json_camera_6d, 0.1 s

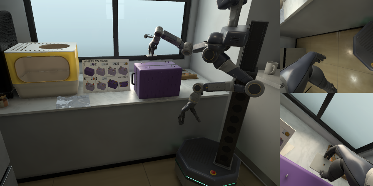R 106 -356 1739, -3 90 42, -24 -42 87, 43, tips 15 18 125, 24 74 125, 6 77 126, -10 42 56, -22 42 51. L 333 190 1269, 22 97 -5, 80 -21 -56, 96, tips 15 12 123, 21 -106 124, 4 -106 125, -13 -107 122, -28 -104 102. Base. Camera 1392, 3 -91 -41
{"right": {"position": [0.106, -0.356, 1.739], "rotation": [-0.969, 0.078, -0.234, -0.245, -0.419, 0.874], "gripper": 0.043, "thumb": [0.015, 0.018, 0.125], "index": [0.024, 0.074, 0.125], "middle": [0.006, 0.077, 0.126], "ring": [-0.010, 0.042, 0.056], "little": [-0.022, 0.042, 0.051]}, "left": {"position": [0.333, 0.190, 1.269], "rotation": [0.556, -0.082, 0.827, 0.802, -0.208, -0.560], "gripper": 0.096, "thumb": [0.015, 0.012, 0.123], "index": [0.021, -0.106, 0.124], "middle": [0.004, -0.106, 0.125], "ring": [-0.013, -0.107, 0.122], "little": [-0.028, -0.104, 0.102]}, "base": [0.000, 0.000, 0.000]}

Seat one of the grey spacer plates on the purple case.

{"right": {"position": [0.085, -0.334, 1.686], "rotation": [-0.969, 0.078, -0.236, -0.246, -0.416, 0.875], "gripper": 0.028, "thumb": [0.016, 0.028, 0.123], "index": [0.023, 0.070, 0.125], "middle": [0.006, 0.070, 0.124], "ring": [-0.011, 0.043, 0.056], "little": [-0.022, 0.042, 0.051]}, "left": {"position": [0.334, 0.190, 1.269], "rotation": [0.556, -0.083, 0.827, 0.802, -0.208, -0.560], "gripper": 0.096, "thumb": [0.015, 0.012, 0.123], "index": [0.021, -0.106, 0.124], "middle": [0.004, -0.106, 0.125], "ring": [-0.013, -0.107, 0.122], "little": [-0.028, -0.104, 0.102]}, "base": [0.000, 0.000, 0.000]}
